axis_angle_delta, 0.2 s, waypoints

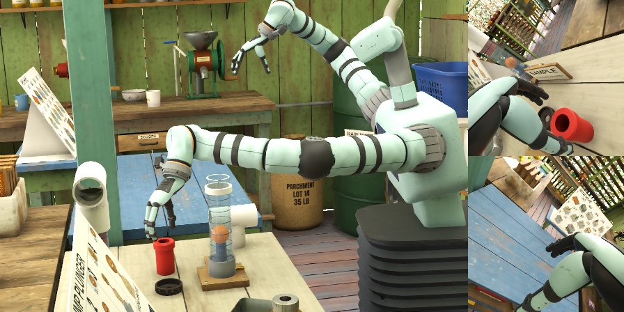R 493 -278 362, 0 0 -100, 100 0 0, 81, tips 13 -10 103, 18 89 104, 3 90 105. L 696 411 101, -1 0 -100, -45 -89 0, 68, tips 13 1 105, 18 -80 105, 4 -79 105. Base. Camera 481 1836 601, 3 -97 -23, -100 -3 -4

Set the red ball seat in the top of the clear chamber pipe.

right position: 0.0 0.0 0.0
left position: 0.0 0.1 -2.5; gripper: 5.3; thumb: 0.0 -0.8 0.0; index: 0.0 0.8 0.0; middle: 0.0 0.9 0.0
base: 0.0 0.0 0.0
